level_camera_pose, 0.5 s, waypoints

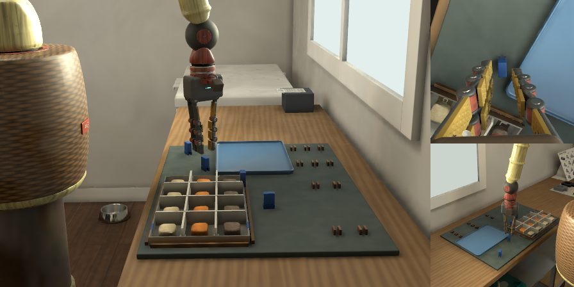R -35 402 1382, 0 100 0, 87 0 49, 26. Camera 487, -1 28 96, 100 2 0
R491600596500600500587500549026

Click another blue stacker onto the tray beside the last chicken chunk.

R491609596500600500589500546000
